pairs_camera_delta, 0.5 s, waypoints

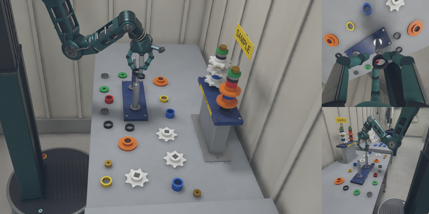R -90 -165 1426, -9 78 62, -80 31 -51, 41, tips 0 -26 153, 26 15 154, -26 15 154. Base. Camera 995, 9 -78 -62

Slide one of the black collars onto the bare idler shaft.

position x=-7 y=+97 z=+76 rotation rx=-13.5 ry=-12.2 rz=+12.8 grip=-15 thumb thumb_x=+0 thumb_y=+0 thumb_z=+0 index index_x=-12 index_y=-7 index_z=-4 middle middle_x=+12 middle_y=-7 middle_z=-4 | base forward=+0 left=+0 turn_left=+0.0
